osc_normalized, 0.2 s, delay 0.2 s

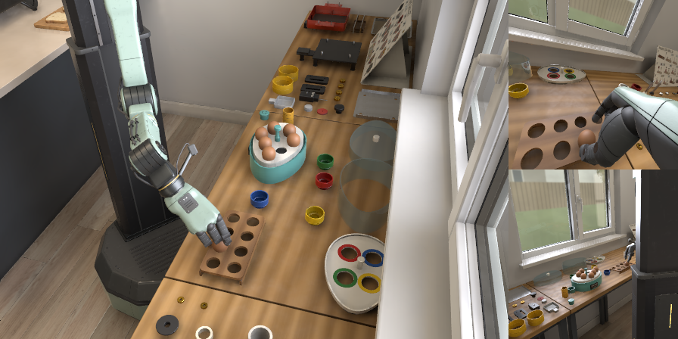R 674 -53 85, -2 34 -94, 100 5 0, 33, tips 19 21 149, 19 92 150, 8 53 89, -13 49 79. Base. Camera 1420 -423 957, -65 42 -63, 55 83 -1

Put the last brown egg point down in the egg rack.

[0.002, 0.003, -0.072, 0.000, 0.000, 0.000, 0.55, -0.001, 0.035, 0.000, 0.002, -0.027, 0.001, 0.000, 0.000, 0.000, 0.000, 0.000, 0.000, 0.000, 0.000, 0.000]
